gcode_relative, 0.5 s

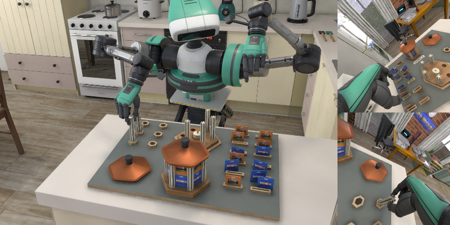R 582 -51 120, -1 0 -100, 98 -21 0, 7, tips 15 30 124, 15 60 126, 6 43 74, -10 40 66, -21 39 59. L 401 331 289, -1 2 -100, -99 -12 1, 29, tips 15 -16 124, 15 -77 126, 6 -43 74, -10 -40 66, -22 -39 60. Base. Camera 1479 558 718, -79 -40 -47, -43 90 -3

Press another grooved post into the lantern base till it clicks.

T1 G91 G1 X0.3 Y0.1 Z13.4 A0.0 B0.0 C0.0 S0.0
T1 M100 (thumb) 3.0 20.7 -7.9
T1 M100 (index) 3.3 -18.5 -9.4
T1 M100 (middle) 0.2 0.0 -4.7
T1 M100 (ring) 0.0 0.0 -4.9
T1 M100 (little) 0.8 1.0 -4.8
T2 G91 G1 X0.0 Y0.0 Z0.0 A0.0 B0.0 C0.0 S29.5
